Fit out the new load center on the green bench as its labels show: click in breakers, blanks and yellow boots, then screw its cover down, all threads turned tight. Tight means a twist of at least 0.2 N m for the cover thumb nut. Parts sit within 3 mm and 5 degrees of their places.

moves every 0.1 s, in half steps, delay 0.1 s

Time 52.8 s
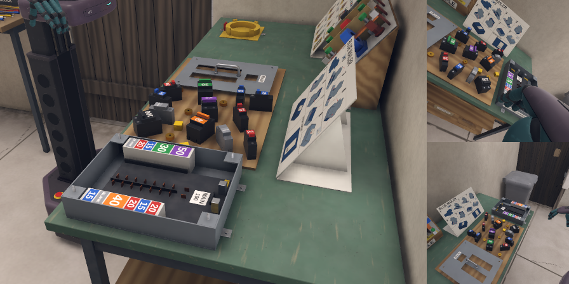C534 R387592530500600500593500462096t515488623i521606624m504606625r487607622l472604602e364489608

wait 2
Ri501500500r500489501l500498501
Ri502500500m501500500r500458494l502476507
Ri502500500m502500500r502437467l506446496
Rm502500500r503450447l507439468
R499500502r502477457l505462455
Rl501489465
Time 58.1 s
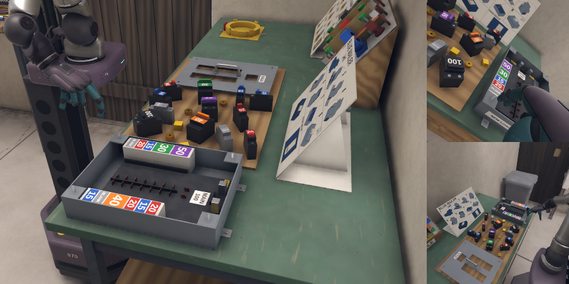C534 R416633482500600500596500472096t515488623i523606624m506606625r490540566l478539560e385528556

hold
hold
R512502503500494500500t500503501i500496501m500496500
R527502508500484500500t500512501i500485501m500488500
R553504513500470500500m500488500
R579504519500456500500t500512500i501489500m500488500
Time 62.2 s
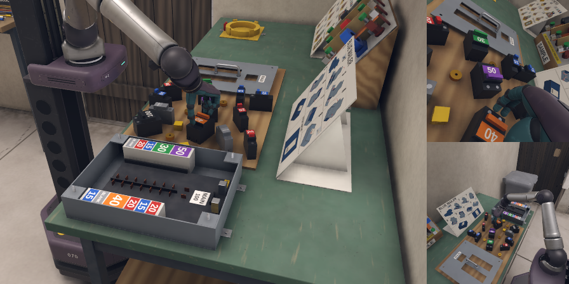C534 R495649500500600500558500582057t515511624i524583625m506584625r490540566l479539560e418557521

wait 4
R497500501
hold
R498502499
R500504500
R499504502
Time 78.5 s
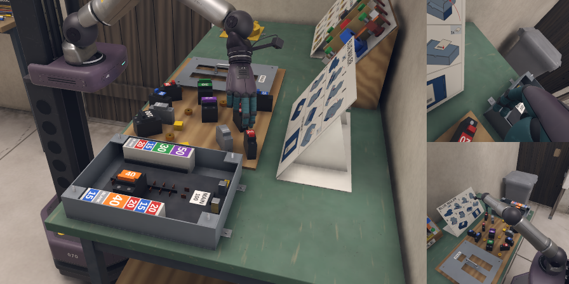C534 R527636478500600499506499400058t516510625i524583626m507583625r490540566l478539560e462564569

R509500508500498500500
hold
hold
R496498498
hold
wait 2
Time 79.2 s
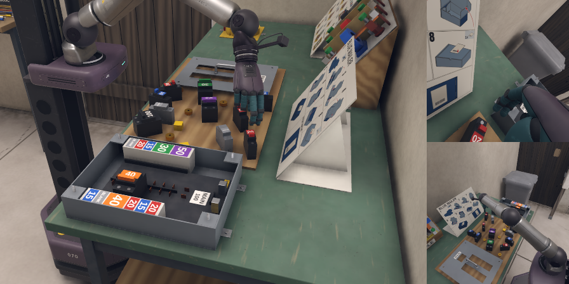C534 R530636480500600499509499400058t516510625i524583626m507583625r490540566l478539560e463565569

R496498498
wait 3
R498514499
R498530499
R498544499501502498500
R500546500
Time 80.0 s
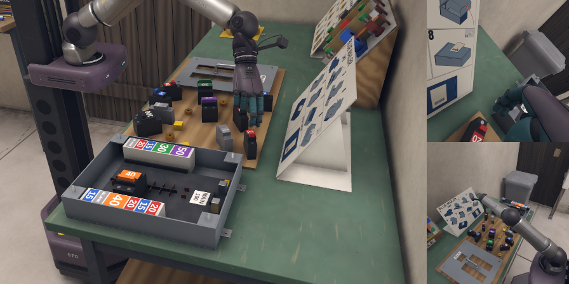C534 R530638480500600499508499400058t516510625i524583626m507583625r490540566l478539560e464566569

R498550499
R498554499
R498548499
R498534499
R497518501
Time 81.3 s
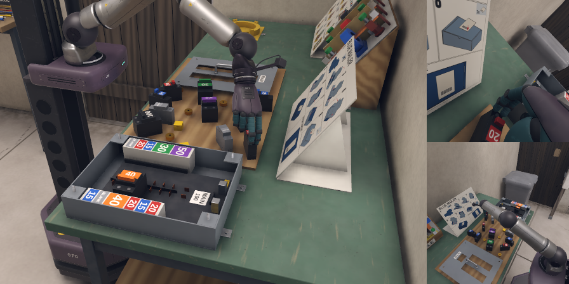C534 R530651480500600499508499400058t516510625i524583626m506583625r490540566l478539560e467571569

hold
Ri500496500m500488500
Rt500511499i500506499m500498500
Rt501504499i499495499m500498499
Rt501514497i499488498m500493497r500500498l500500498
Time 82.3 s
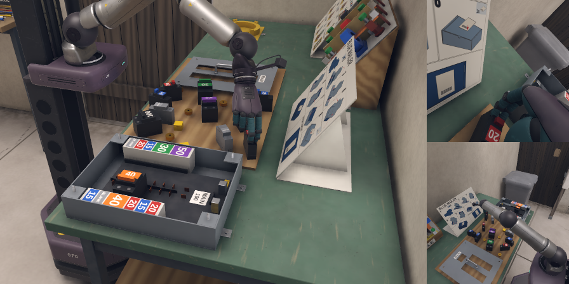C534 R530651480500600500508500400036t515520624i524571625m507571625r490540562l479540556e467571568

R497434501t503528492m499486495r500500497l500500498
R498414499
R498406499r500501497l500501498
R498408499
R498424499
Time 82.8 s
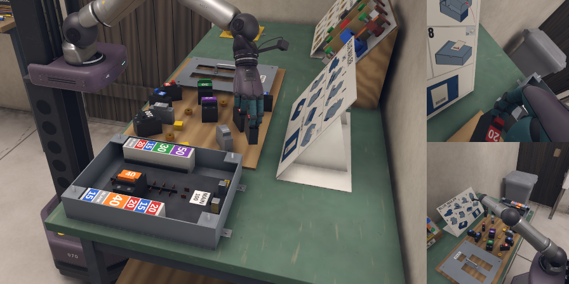C534 R530636480500600500508500400036t515520624i525571626m507571625r490540558l479541553e464566568

R497446501r500501499l500501498
hold
hold
R496496498t504528492r499501499
hold
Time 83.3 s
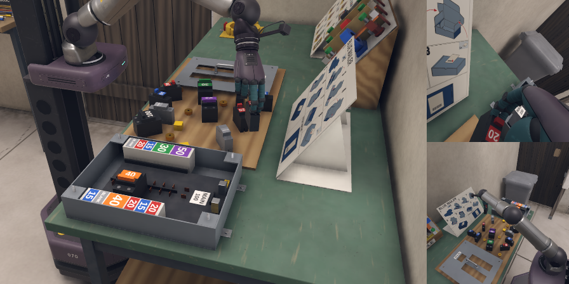C534 R530628480500600500508500400036t515520624i525571626m507571625r490542557l478542551e461563568

hold
R488488493500502500500
R477480483500504500500
R453476464500510500500
R432480446500514500500
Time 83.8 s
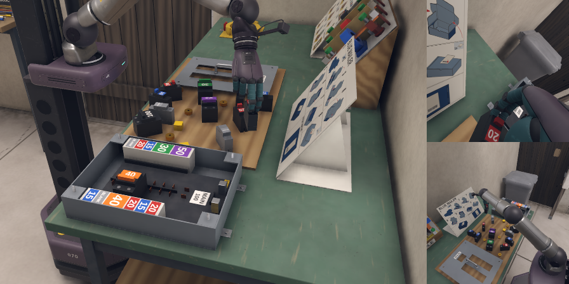C534 R528626478500600500506500400036t516520624i525571626m507571625r490542556l478542551e461562568

R404486425499516497500
R383492409499518497500
R369494396498518499500
R362494391500520500500
R359496388500520500500
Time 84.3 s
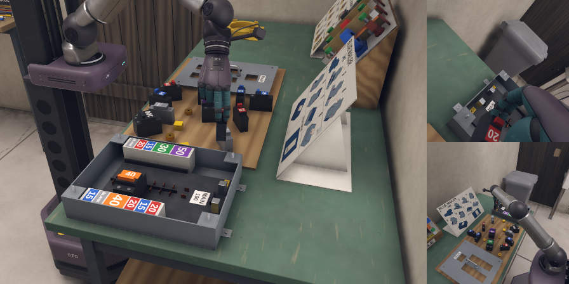C534 R506624461501600500494500400036t516520624i525571626m507571625r490542556l478542551e455558562

R358498390498520499500
R359506392497518501500
R367512396497518501500
R381518408500518500500
R400522423498518499500
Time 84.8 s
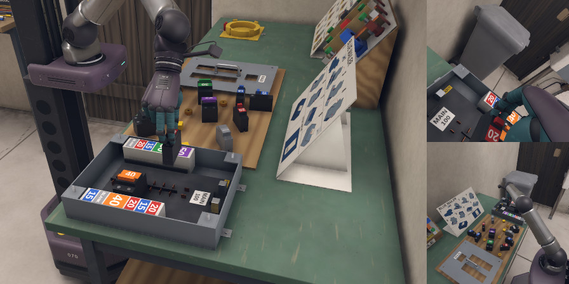C534 R477625437500600499480499402036t516520624i525571626m507571625r490542556l478542551e449557549

R427518446498514499500
R452512466498510499500
R475504482
hold
hold
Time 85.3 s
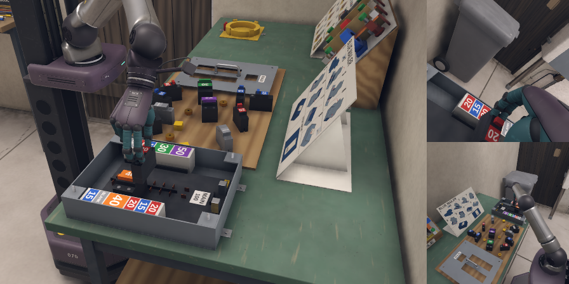C534 R464629427501600499472499404036t516520624i525571626m507571625r490542556l478542551e446560540

R499498502
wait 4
R498496505
hold
hold
hold
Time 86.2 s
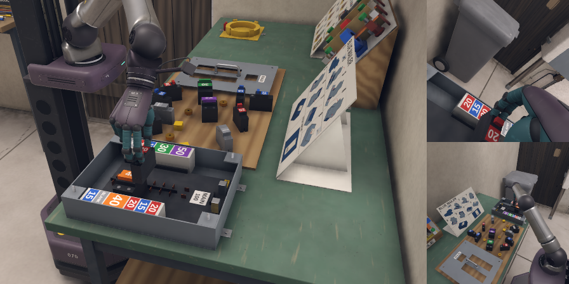C534 R464629428501600498472499404036t516520624i525571626m507571625r490542556l478542551e446560540

R499496502
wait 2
R498514499504496500500
R497532497509494500500t502528492i498485496m499487496r500501500
R496552494512494499500
R494560493512498499500
R496562498510500498500e508530477
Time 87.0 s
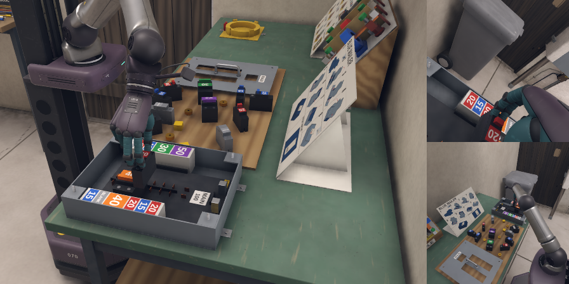C534 R464633427501600502474503403036t515520624i524571626m507571625r490543556l478542551e445561537

R495556502506500496500
R496538505503500497500
R496518505
hold
hold
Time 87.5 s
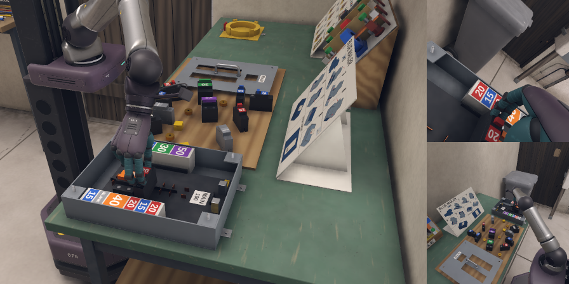C534 R463644427503600507474508404036t515520624i524571626m507571625r490543556l478542551e446565533

hold
hold
R497502503500502500500
R497506503500504500500
R497510503500504500500
R497510503
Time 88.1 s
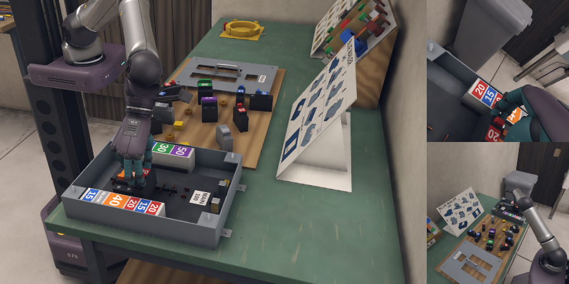C534 R463645427503600507473508404036t515520624i524571626m507571625r490543556l478542551e446566533

R496506498
R496504494
R497502497495500502500
R500504504490500502500
R500506509486500503500
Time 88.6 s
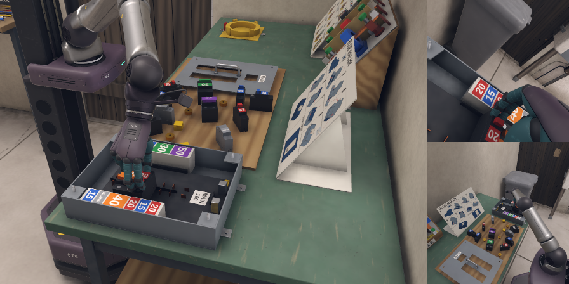C534 R463647426502600506472507404036t515520624i524571626m507571625r490543556l478542551e447567533

R501508512486500503500
R500510511490500502500
R499510508
R500512504497500501500
R498512504
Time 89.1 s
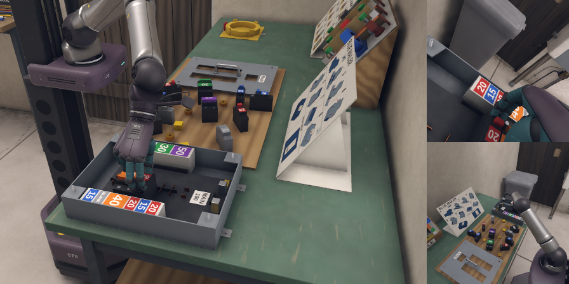C534 R463649428501600499472499404036t515520624i524571626m507571625r490543556l478542551e450567537

R499516502
R499522502
R499526502
R499530502
R497534503
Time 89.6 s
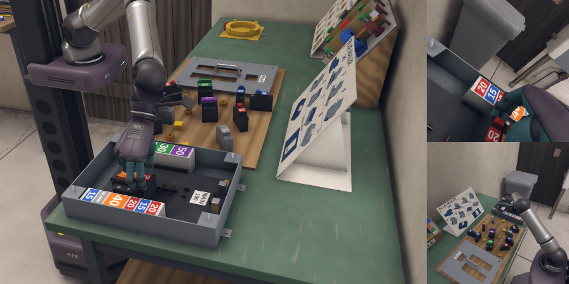C534 R463649428501600498472499404036t515519624i524570625m506570625r490543556l478542551e451567537

R499500497500500500500
R500500500
hold
hold
hold
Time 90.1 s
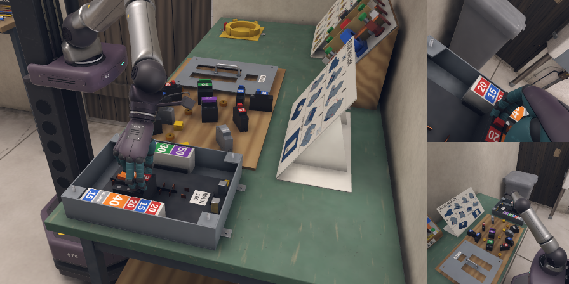C534 R463649428501600499472499404036t514519624i524570625m506570625r490543556l478542551e450567537

hold
R498494504500500500500
R498490504
R499488502
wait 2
R498496504
hold
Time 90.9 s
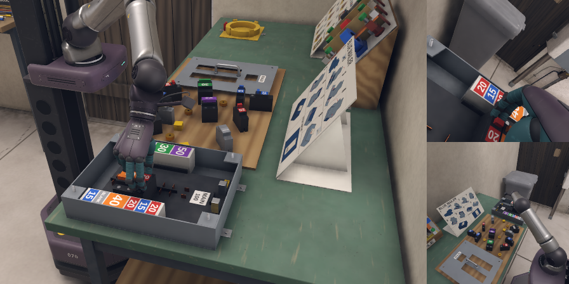C534 R463649428501600499472499404036t515519624i524570625m506571625r490543556l478542551e450567538

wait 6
Rt503527493m499487495
Rt501513498i499493499m500494498
R499490502t500499500i500501500m500501500
Rt500498500i500502500m500502500
R499490502t500496500i500504500m500504500
Rt500490500i500512500m500511500r500499502l500499502
Rt500492500r500497504l500499503
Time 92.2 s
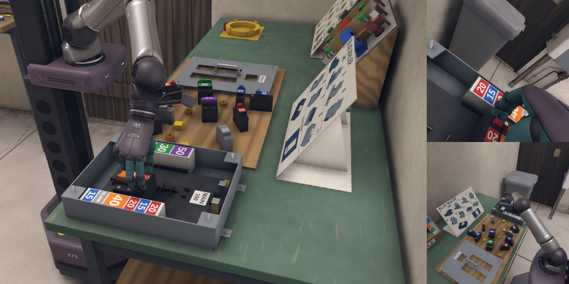C534 R463648428501600499472499404042t515517624i524573626m506574626r490543556l478542551e450566538

Rt500495500i500507500r500498506l501498506
Rt501500500r500500504l500499504
Ri499500500r500500503l500500502
Rt500501500r500500502l500500502
Rr500500502
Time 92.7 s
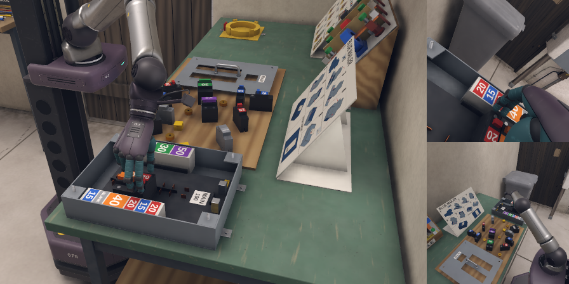C534 R463648428501600499472499404059t515510624i524584626m507584626r490541563l478540556e450566538

Rr500500502
R499496502r500500502l501500502
hold
R499486502
R497474501l500499501
R501460507500498500500
R508452517500496500500
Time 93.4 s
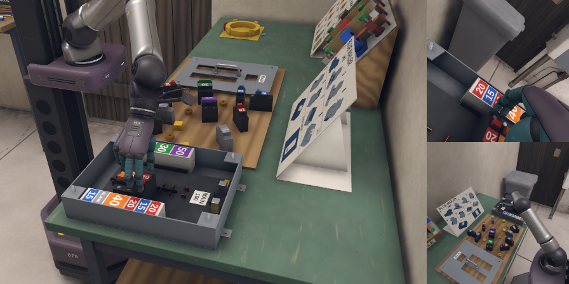C534 R463646428501600499472499404059t515510624i523584626m507584626r490541566l479539559e450566538

R524454535500488500500
R540460553500482500500
R560470577500474500500
R577478597499472502500
R590486614502470501500
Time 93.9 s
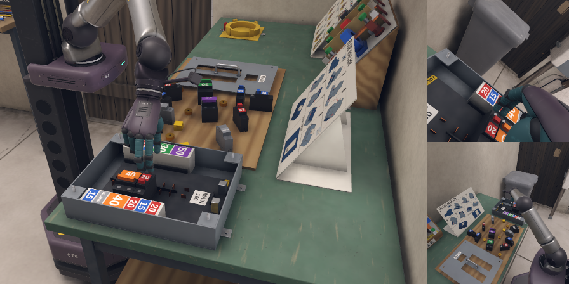C534 R470638435501600499481499402059t515510624i523584626m507584626r490541566l478539560e448559545

R597490623502468501500
R598494626502468501500
R599494627500468500500
R598496624500468500500
R597496621500468500500
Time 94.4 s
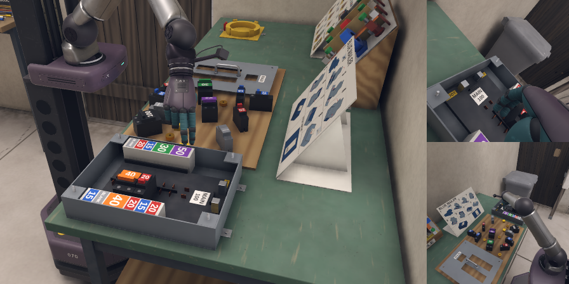C534 R490636461500600499505499400059t515510624i523584626m507584626r490541566l478539560e449551562

R589500611502470501500
R576500597502470501500
R557500573502476501500
R538500552500482500500
R522498529500488500500
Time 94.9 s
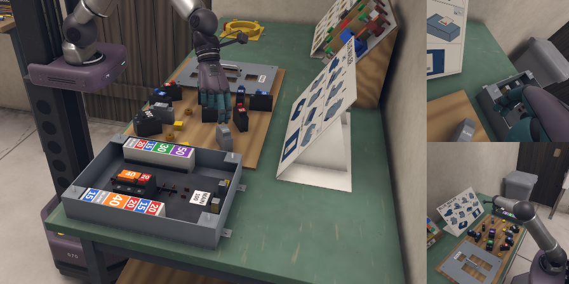C534 R509636483500600500527500404059t515510624i523584626m507584626r490541566l478539560e449548573

hold
R501498503501498498500
hold
hold
hold
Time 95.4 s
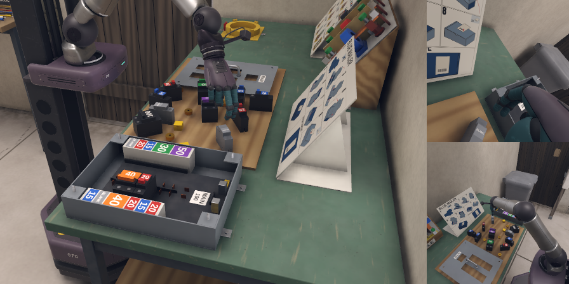C534 R512636487500600500531500405059t515510624i523584626m507584626r490541566l478539560e448548574

hold
hold
R496500498
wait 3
R498514499
R498530499
R498542499
R498546499
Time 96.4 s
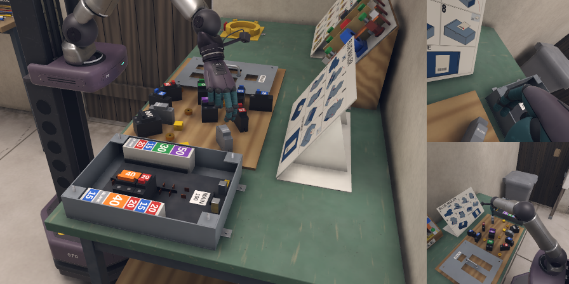C534 R512638487500600500531500405059t515510624i523584626m507584626r490541566l478539560e449548574

R497552501
R497554501
R497548501
R498534499
hold
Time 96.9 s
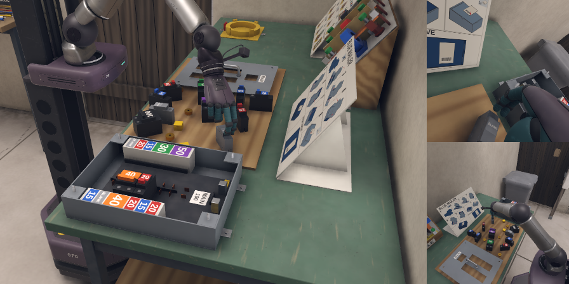C534 R512649487500600500531500405059t515510624i523584626m507584626r490541566l478539560e453552573

hold
hold
R499502502502500501500t500506500i500495500m500494500
Rt500512500i500489500m500488500
R499504502i500489500m500488500
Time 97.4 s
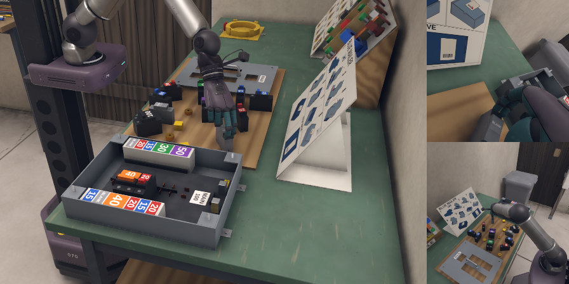C534 R512651486500600500531500405053t515513625i523581626m506581626r490541566l478539560e454553572

Rt500511500i500487500m500487500
Rt501504499i500498499m500500499l501500499
R497504501t502515496i499496498m500496497r500500498l501501498
Rt502526493i499492497m499492496r500500497l501500497
Rt503526493i499489497m499489496l501500497
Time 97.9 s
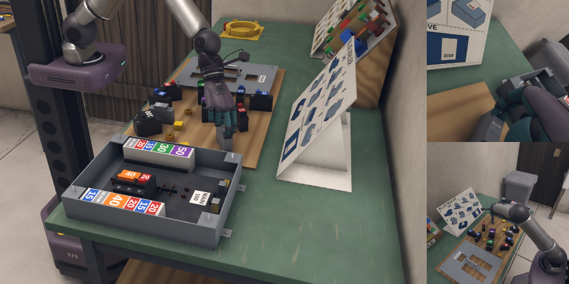C534 R512651487500600500531500405038t515520624i523573625m507573625r490541565l479539559e454554572

Rt502527493i499486497m499486496r500500497l501500497
Rm500485496r500500497
Rl500500498
R497500501t503528492r500500497l500500498
R497488501
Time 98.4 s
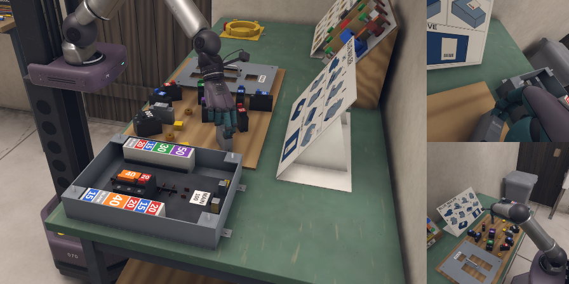C534 R512651487500600501531500405036t515521624i524572625m507572625r490540560l479539555e454554572

R497474501r500501497l500501498
R498446499
R498424499
R498410499t502528492r500501499l500501499
R498406499
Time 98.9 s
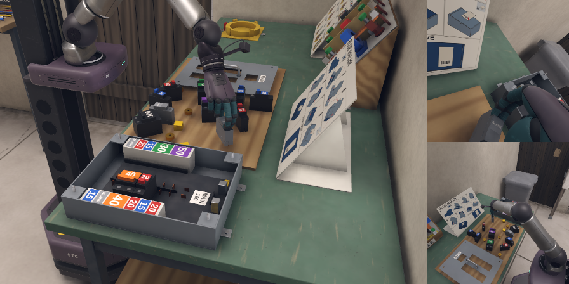C534 R512642487500600500531500405036t515521624i524572625m507572625r490541557l479540552e451551573

R498418499
R498434499r499501499l500501499
R497460501
hold
hold
